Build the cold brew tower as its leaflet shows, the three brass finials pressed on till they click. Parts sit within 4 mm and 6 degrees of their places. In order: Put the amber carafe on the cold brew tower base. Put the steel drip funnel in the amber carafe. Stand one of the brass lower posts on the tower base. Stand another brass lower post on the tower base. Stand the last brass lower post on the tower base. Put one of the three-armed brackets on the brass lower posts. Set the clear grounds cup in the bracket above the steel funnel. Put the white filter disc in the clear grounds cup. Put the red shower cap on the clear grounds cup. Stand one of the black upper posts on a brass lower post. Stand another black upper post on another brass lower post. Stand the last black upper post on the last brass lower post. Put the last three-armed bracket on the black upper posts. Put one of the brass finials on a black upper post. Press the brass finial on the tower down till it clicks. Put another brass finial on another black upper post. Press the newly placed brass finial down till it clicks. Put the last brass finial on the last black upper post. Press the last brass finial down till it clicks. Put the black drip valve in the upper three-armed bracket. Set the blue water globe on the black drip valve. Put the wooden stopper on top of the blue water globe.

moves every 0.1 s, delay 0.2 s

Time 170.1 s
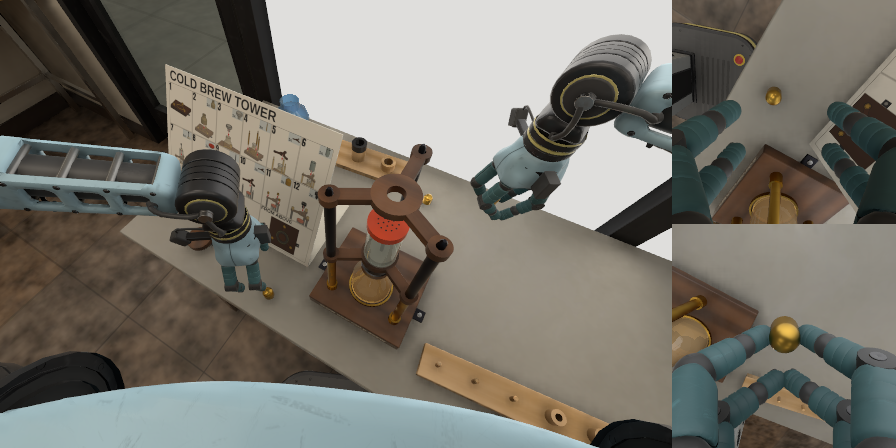C558 R566596318499600501600501500016t519485631i519517631m481506627r481494627e619540262 L464625303499600499493501600061t518539631i519461631m481461631r481539631e393548290

R469444459 L505529496
R464447460
R460450460
R456453461
R453457461
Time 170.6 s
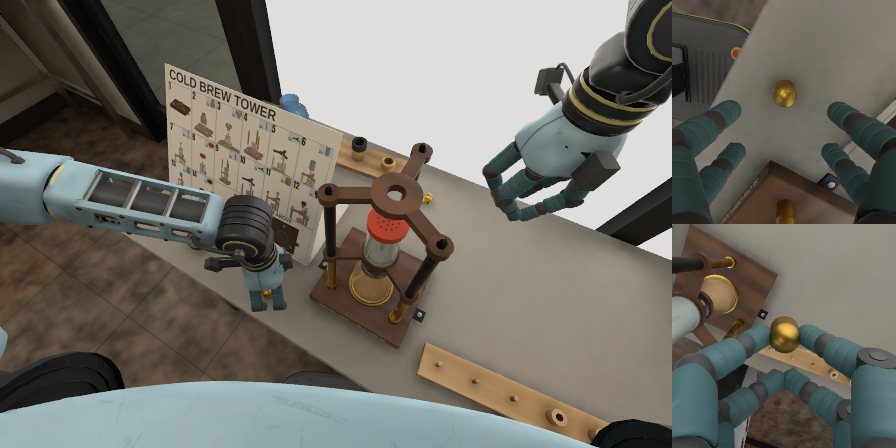C558 R555572302500600501600500500016t519485631i519517631m481506627r481494627e618530260 L470640300500600500493500600061t518539631i519461631m481461631r481539631e400555295

R451461461
R453470463e470466516
R457482466 L500500499
R467497473
R479511482
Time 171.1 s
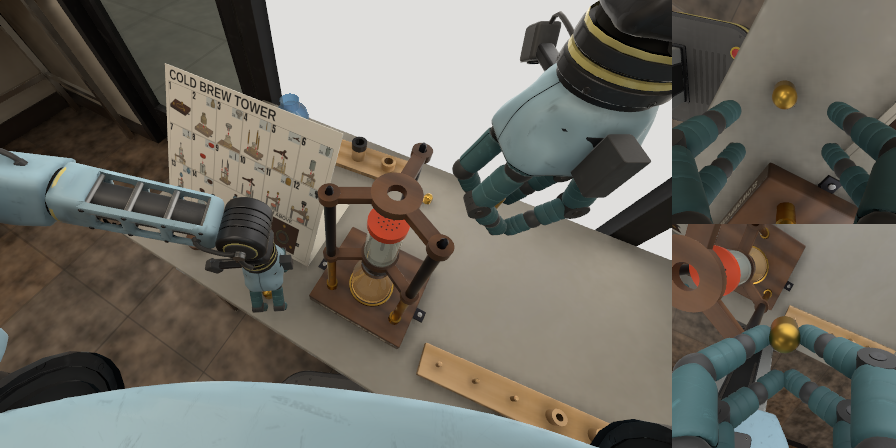C558 R537556287500600501600500500016t519485631i519517631m481506627r481494627e609517267 L470640300500600500493500600061t518539631i519461631m481461631r481539631e400555295

R489516490
hold
R499506498
hold
hold
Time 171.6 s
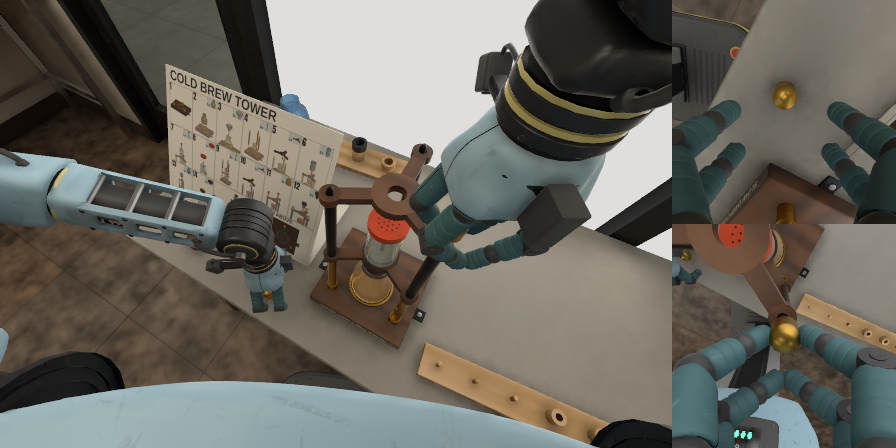C558 R529558280500600500600500500016t519485631i519517631m481506627r481494627e603513270 L470641300500600500493500600061t518539631i519461631m481461631r481539631e400556295

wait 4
L500500500
hold
hold
hold
R500502499500500499500
R499504499499500497500
R499507499 L499499499
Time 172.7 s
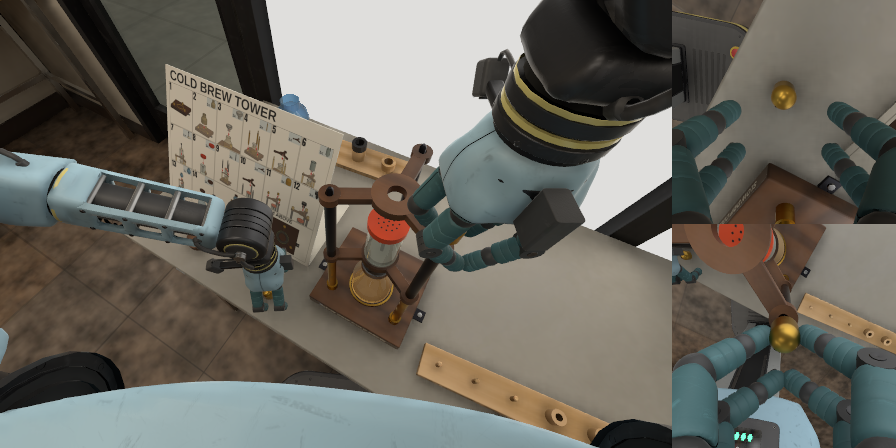C558 R529559280500600500600500500016t519485631i519517631m481506627r481494627e604514270 L470641300500600500493500600061t518539631i519461631m481461631r481539631e400556295

R499509499
R499512499
R500513499
hold
R501505499
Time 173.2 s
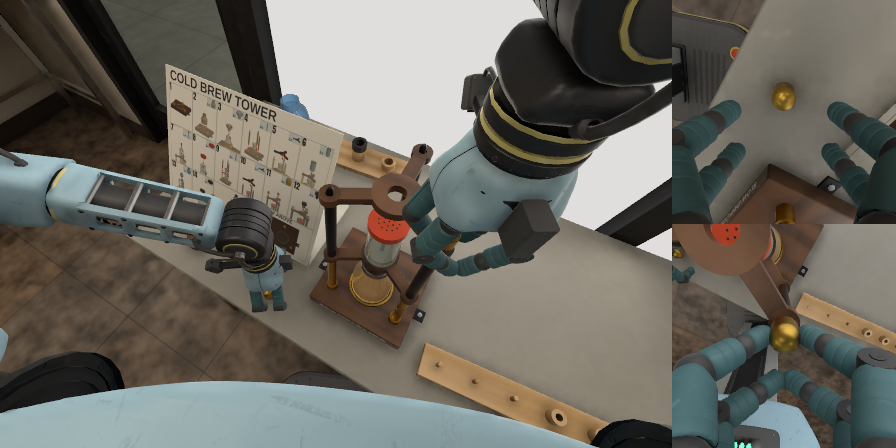C558 R528562281502600499600498500016t519485631i519517631m481506627r481494627e602514272 L470641300500600500493500600061t518539631i519461631m481461631r481539631e400555295

hold
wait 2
Rt500506498i500490496m500496498r500504498
R500499499t500499500i500501500m500501500r500501500
Rt500498500i500502500m500502500r500498500
R500497499t500496500i500504500m500504500r500496500
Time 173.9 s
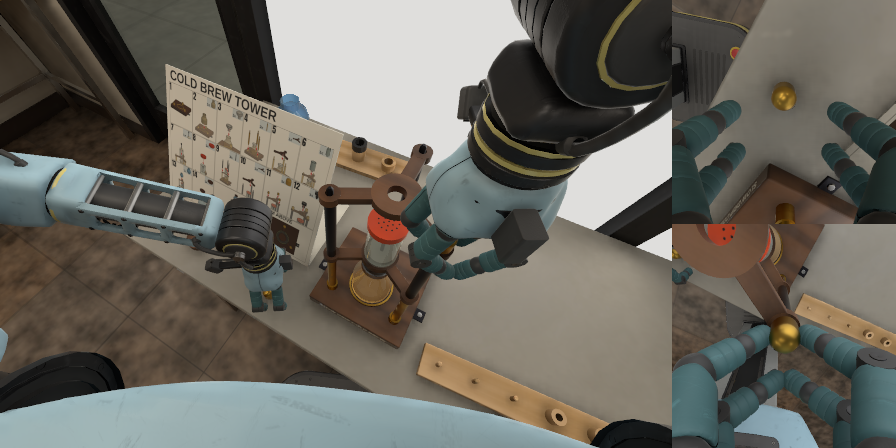C558 R528564281502600499600498500016t519485631i519517631m481506627r481494627e603515272 L470641300500600500493500600061t518539631i519461631m481461631r481539631e400555295

R500492499501500501500
R501486499501500502500
R501488498501500502500t500499500i500499500m500507502r500494502
R501492498t500499500i500499500m500509503r500492503
Ri500499500m500509503r500492503
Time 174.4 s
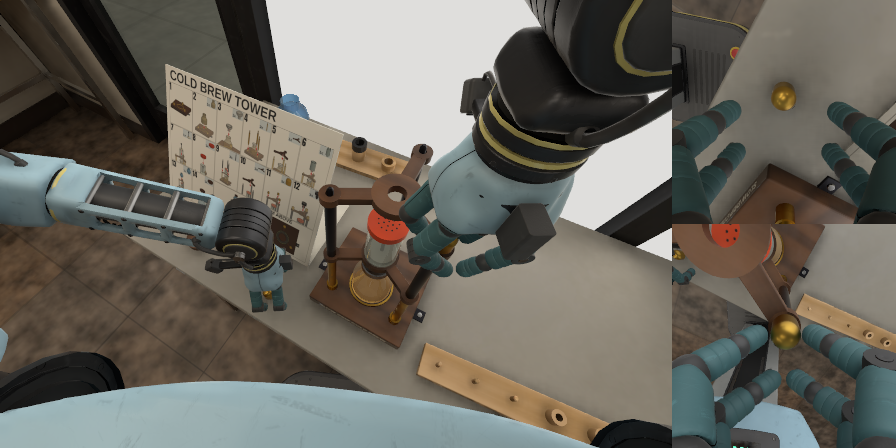C558 R528562281501600500600499500025t519481631i519521631m481510627r481490627e603514272 L470641300500600500493500600061t518539631i519461631m481461631r481539631e400555295

Rt500499500i500501500m500506502r500494502
Rm500504501
Rr500497501
R500498499t500504500i500496500m500497501r500503501
R500494499r500503501
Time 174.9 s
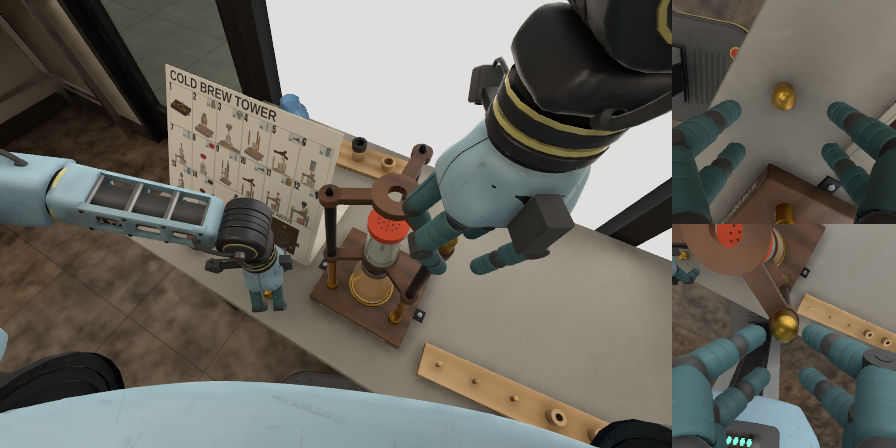C558 R528560281500600500600500500026t519479631i519521631m481519630r481481630e603514271 L470641300500600500493500600061t518539631i519461631m481461631r481539631e400555295

R500492499t500504500i500496500r500504500
R500493499t500504500i500496500m500495500r500505500
Rt500504500i500496500m500495500r500505500
Rt500504500i500496500m500495500r500505500
R500502499t500504500i500496500m500495500r500505500
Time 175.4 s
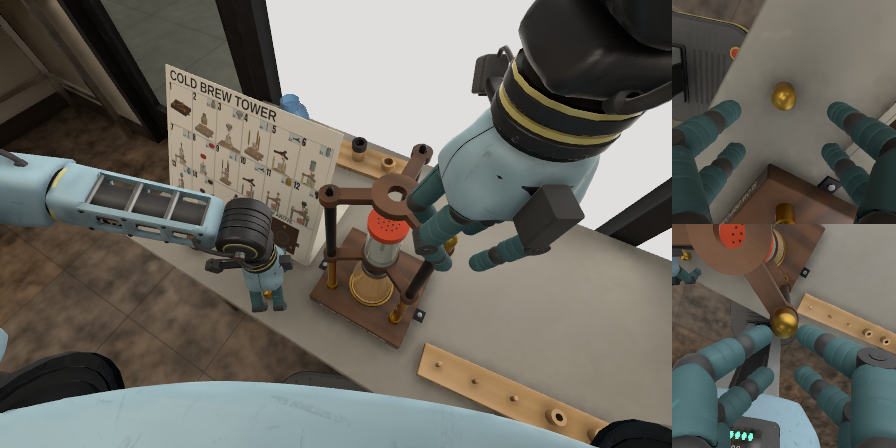C558 R528558281500600500600500500015t519485631i519516631m481515631r481485631e603514271 L470641300500600500493500600061t518539631i519461631m481461631r481539631e400555295

R500505499t500504500i500496500m500495500r500505500
R500508499t500504500i500496500m500495500r500505500
R500510498t500504500i500496500m500495500r500505500e503502499
R500510499t500504500i500496500m500495500r500505500
R501511499t500504500i500496500
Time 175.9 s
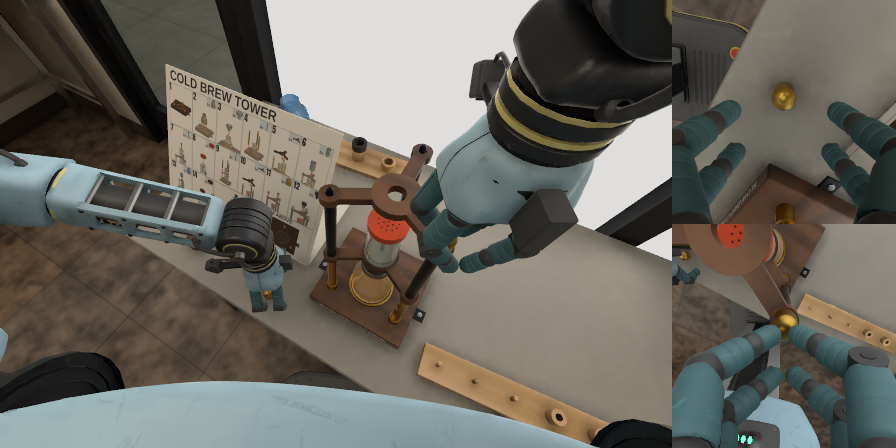C558 R528560281500600500600500500004t519491631i519511631m481508631r481492631e603514271 L470641300500600500493500600061t518539631i519461631m481461631r481539631e400555295

R501512499t500503499i500495498m500493497r500506497
Rt500504498i500492497m500491495r500509496 L501500500
Rm500491495
Rr500508496
hold
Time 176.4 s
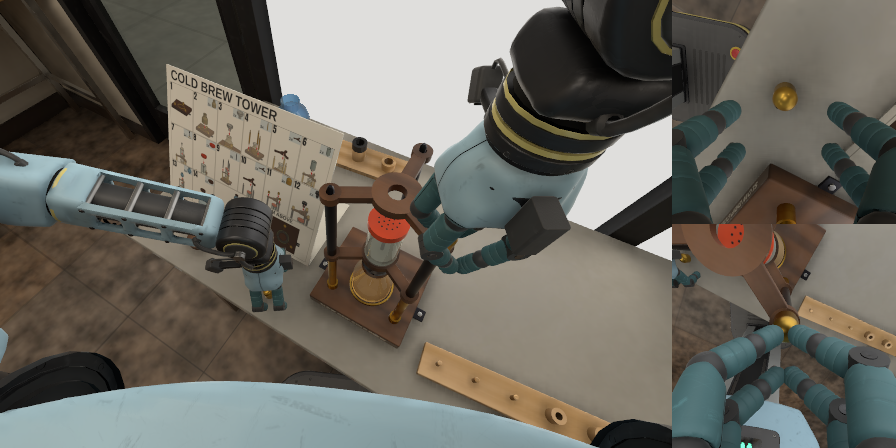C558 R528561281500600502600500500003t518492630i519511630m481506631r481494631e604514271 L470641301500600500493500600061t518539631i519461631m481461631r481539631e400556296

hold
L500510500t500488500i500512500m500512500r500488500
L501519500e507506504
L501522500t500488500i500512500m500512500r500488500
L501518500t500488500i500512500m500512500r500488500
L500511500t500489500i500512500m500512500r500488500
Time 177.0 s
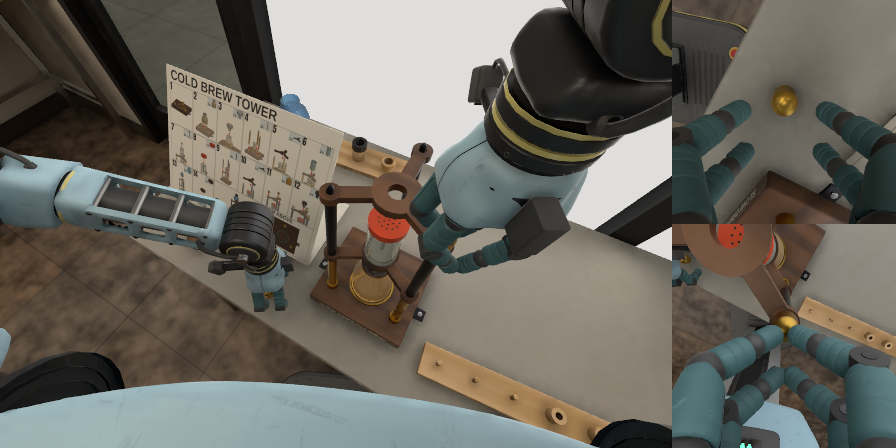C558 R528561281500600502600500500003t519492630i519511630m481506631r481494631e604514271 L470645301500600500493500600042t518529631i519470631m481470631r481530631e401557296

Lt500490500i500511500m500511500r500489500
L501502500t500497499i500506498m500506498r500494498
Lt500493498i500512496m500512496r500488496
Lt500488495i500518492m500517493r500483492
Li500518492r500484493
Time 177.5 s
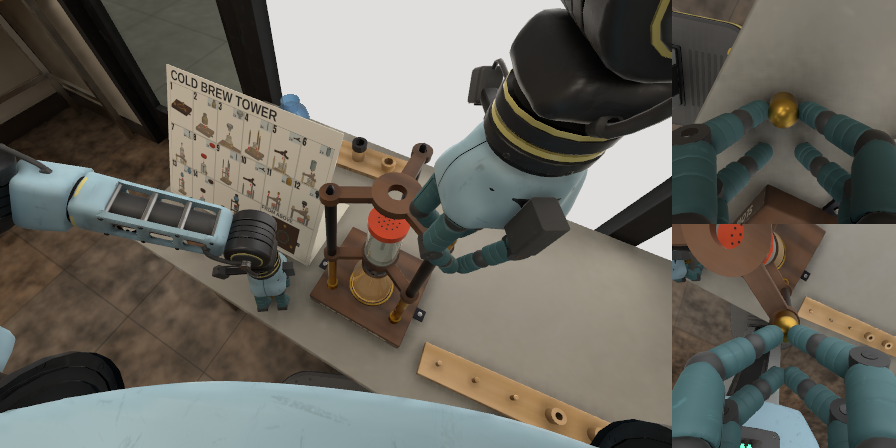C558 R528561281500600502600500500003t519492630i519511630m481506631r481494631e604514271 L470648301500600500493500600019t518517631i519482631m481484630r481516630e402558297

Lt500487495i500519492m500511495r500489495
Lm500507497r500492497
hold
hold
R501502499t500501500i500495499m500495498r500504498
R501493499t500489501i500508501m500510500r500490500 L501498500
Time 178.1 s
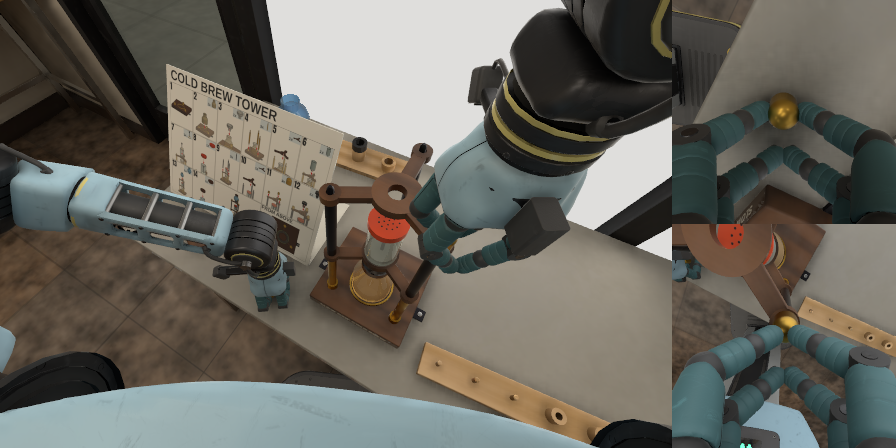C558 R528561281500600502600500500003t519492630i519511630m481506631r481494631e604514271 L470648301500600500493500600015t518515630i519484630m481493627r481505627e402559297

R502480501t500476502i500523502m500527501r500473501
R504470505t500472501i500529501m500531500r500469500 L500496500
R512472518t500479500m500525500 L500490499
R521483533i500512499r500487499 L500482498
R529498547m500506499e512514498 L500470499
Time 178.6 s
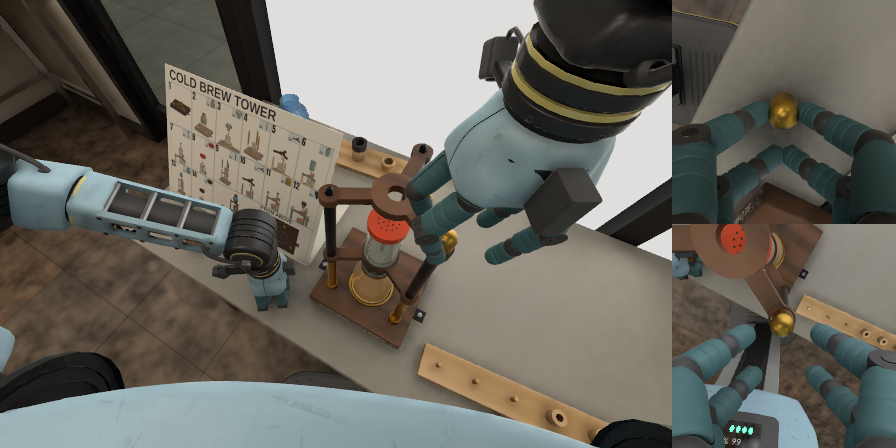C558 R529554282500600500600500500047t519468632i519531632m481530632r481470632e603513270 L470647300500600500493500600015t518515630i519484630m481493627r481505627e402558296

R535509556 L500458500
R537517559 L500446500
R536523559 L500437499e490471494
R534530558 L500432498
R532537556 L501429498
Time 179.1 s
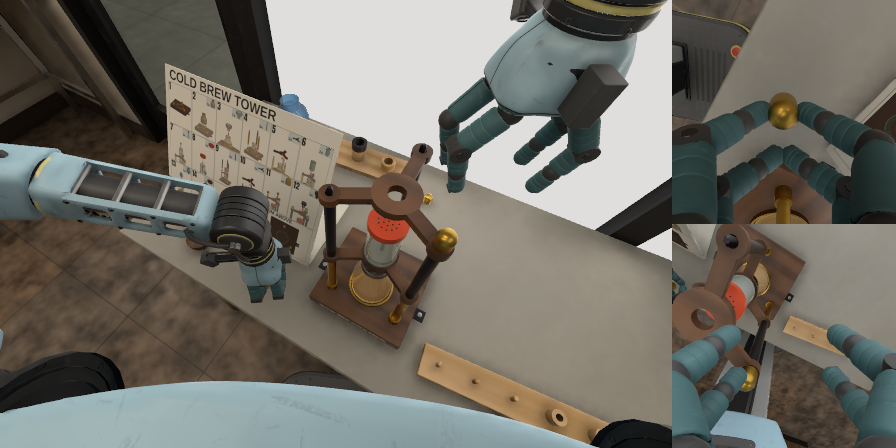C558 R541555302499600499600501500062t519461631i519539631m481539631r481462631e607518269 L470632300501600500493500600015t518515630i519484630m481493627r481505627e398553295

R528543554 L502429498
R524549551e499520511 L503428499
R520554547e496520513 L505428499
R516558544e494521514 L507428499
R512561540502500500500e492522515 L511429498
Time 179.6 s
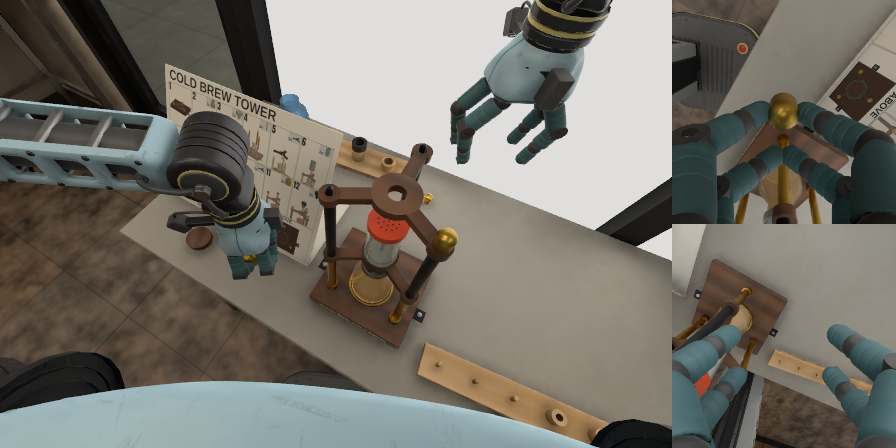C558 R552571324500600498600500500062t519461631i519539631m481539631r481462631e608527273 L471604300501600501493499600015t518515630i519484630m481493627r481505627e395541291

R510564537 L515429498
R507566534 L521431499e523466508
R505567532 L527433499e530465510
R504568531 L535437500e538465513
R503569529 L542441501e545467514
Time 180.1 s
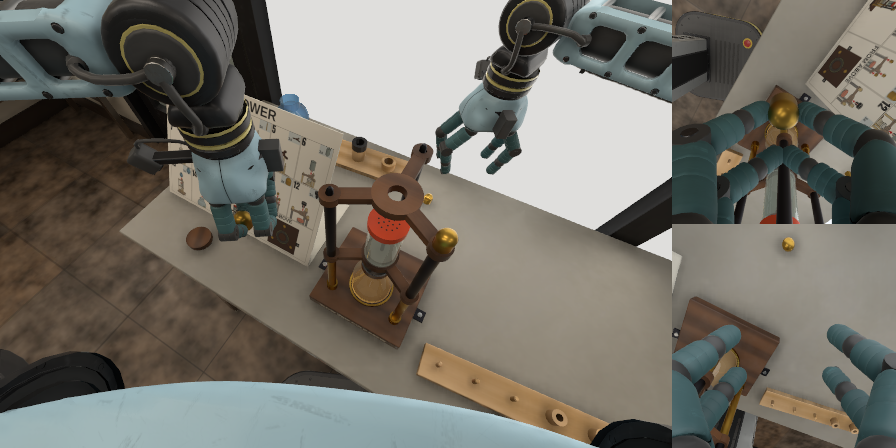C558 R557595340499600498600501500062t519461631i519539631m481539631r481462631e605536280 L476576300500600501493499600015t518515630i519484630m481493627r481505627e399528292

R503570527 L549450503e552470514
R503570525 L553460504
R502567521 L551476504
R501561516 L544492503
R500550510 L529508501
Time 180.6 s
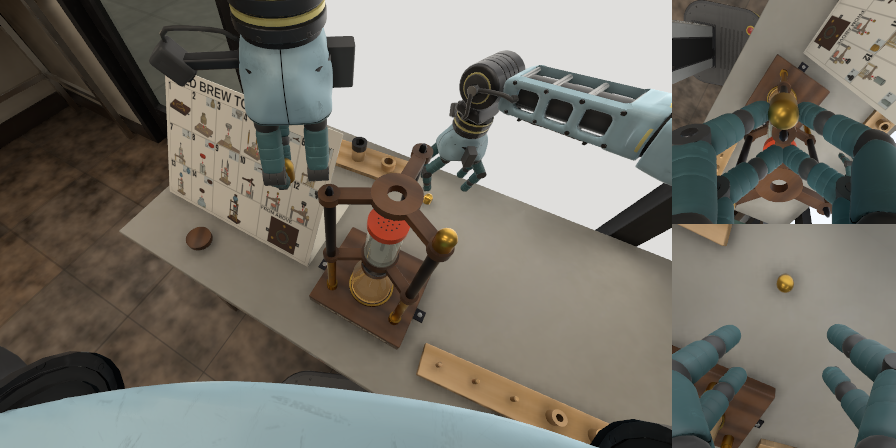C559 R558623352499600498600501499062t519461631i519539631m481539631r481462631e596548287 L493555302500600500493500600015t518515630i519484630m481493627r481505627e417515297

R500538504 L516517500
R499523501 L506516499
hold
hold
hold
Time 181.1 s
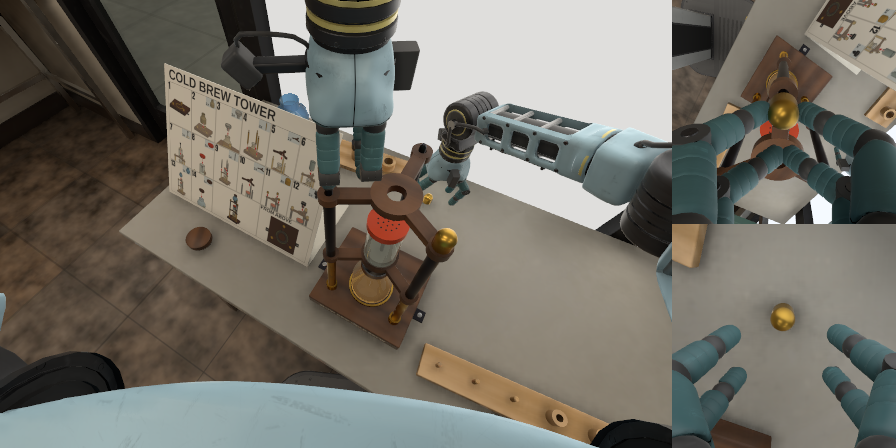C559 R558640355500600499600500500062t519461631i519539631m481539631r481462631e589558290 L503558303500600500493500600015t518515630i519484630m481493627r481505627e428514300

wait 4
L499500498
hold
hold
hold
L498502499501500499500
L498504499502500498500
L498507498
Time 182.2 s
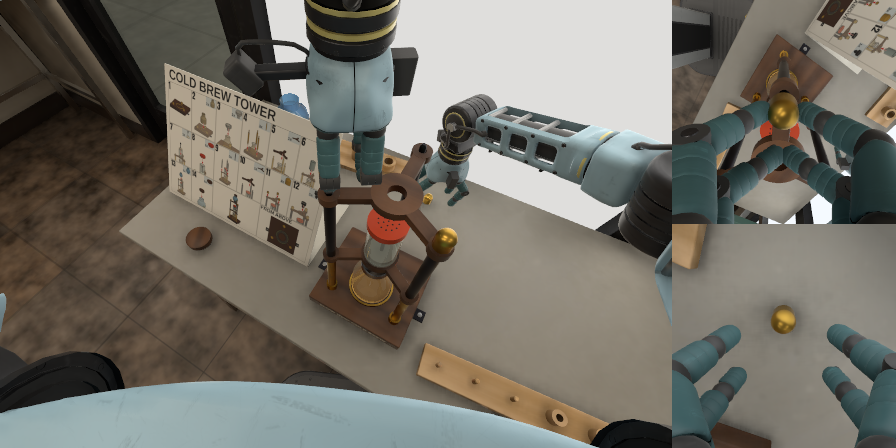C559 R558640355500600500600500500062t519461631i519539631m481539631r481462631e589558290 L503558303500600500493500600015t518515630i519484630m481493627r481505627e427514300

L499509499
L499512499501500499500
L499513499
hold
L500505498
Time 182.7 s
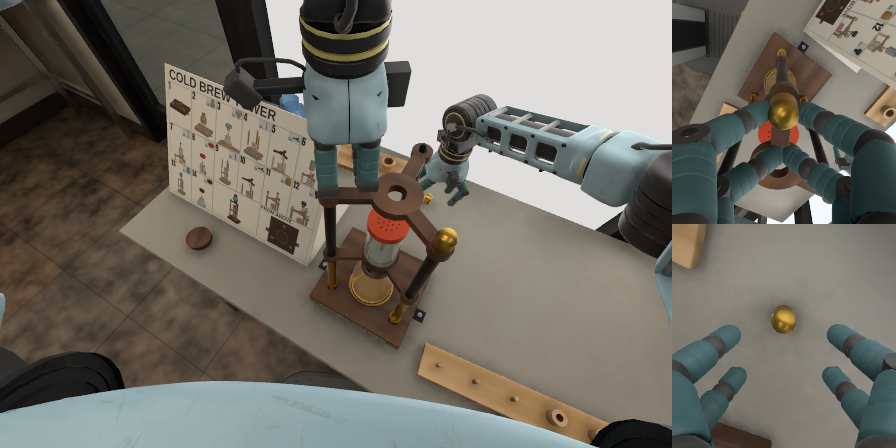C559 R558640355500600500600500500062t519461631i519539631m481539631r481462631e589558290 L503561303502600502493498600015t518515630i519484630m481493627r481505627e426515300

hold
hold
hold
hold
L499500499t500494498i500509497m500504498r500496498
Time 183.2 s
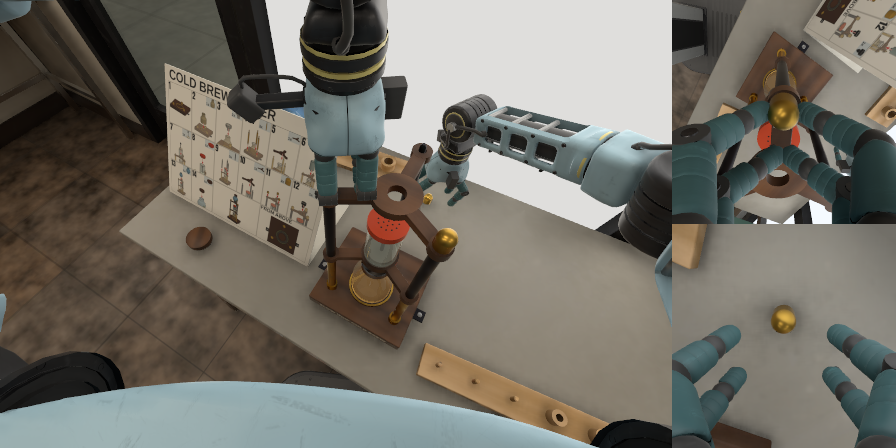C558 R558640355500600500600500500062t519461631i519539631m481539631r481462631e589558290 L503564302502600502493498600015t518515630i519484630m481493627r481505627e425516301

Lt500501500i500500501m500499500r500499500
L499499499t500502500i500498500m500498500r500502500
L499497499t500504500i500497500m500497500r500504500
L500491499499500501500
L500486499498500502500m500498500
L501487499m500494502r500507502
Lt500501501m500492503r500509503
Li500499500m500492503r500509503
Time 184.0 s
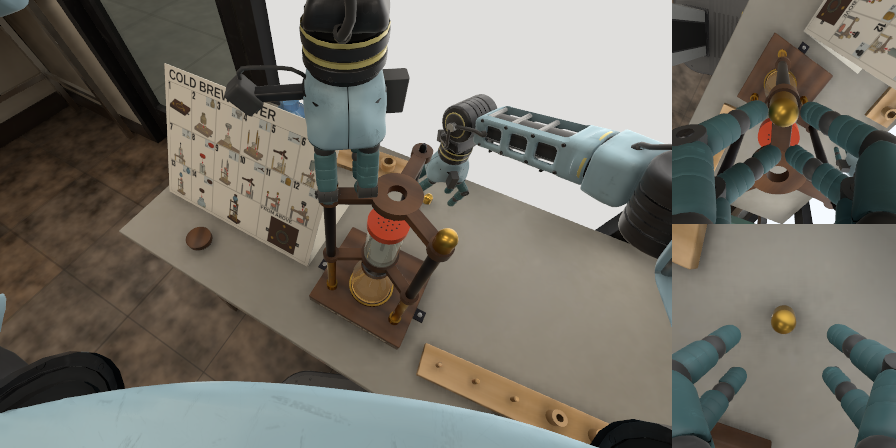C559 R558640355500600500600500500062t519461631i519539631m481539631r481462631e589558290 L503562302502600501493499600023t518520630i519480631m481490627r481509627e426515301

L499499499m500494502r500507502
Lm500496501
Lm500497501r500503501
L499498499t500495500i500504501m500504501r500497501
L499494499m500504500
